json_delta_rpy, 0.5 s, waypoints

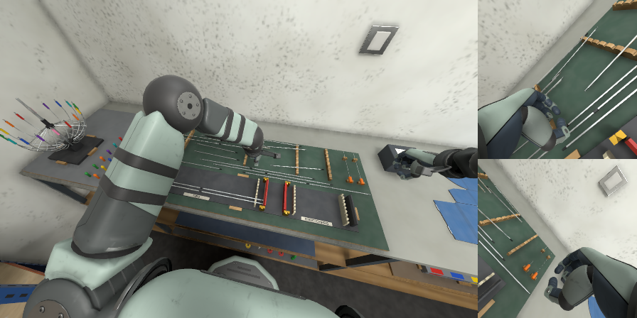R 489 -401 219, 1 2 -100, 100 0 1, 3, tips 15 28 90, 15 51 92, 5 37 62, -9 34 56. L 550 24 71, -16 -9 -98, -98 -7 16, 2, tips 14 -29 90, 15 -50 92, 5 -36 62, -8 -34 55. Base. Head 12 52. Camera 127 12 626, 60 13 -79, 21 -98 0

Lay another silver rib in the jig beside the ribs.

{"right": {"position": {"x": 0.0, "y": 0.6, "z": 0.1}, "rotation": {"roll": -0.9, "pitch": 0.4, "yaw": -0.1}, "thumb": {"thumb_x": -0.1, "thumb_y": 0.1, "thumb_z": 0.0}, "index": {"index_x": -0.4, "index_y": 0.1, "index_z": 0.0}, "middle": {"middle_x": 0.0, "middle_y": 0.0, "middle_z": 0.1}, "ring": {"ring_x": 0.0, "ring_y": 0.0, "ring_z": -0.8}}, "left": {"position": {"x": 1.4, "y": -2.4, "z": -17.3}, "rotation": {"roll": 0.0, "pitch": 0.4, "yaw": 2.3}, "thumb": {"thumb_x": 0.1, "thumb_y": 0.4, "thumb_z": 0.0}, "index": {"index_x": -0.2, "index_y": 0.7, "index_z": -0.1}, "middle": {"middle_x": 0.0, "middle_y": -0.1, "middle_z": 0.2}, "ring": {"ring_x": 0.0, "ring_y": 0.0, "ring_z": 0.1}}, "base": {"forward": -0.5, "left": -0.1, "turn_left": 0.0}}
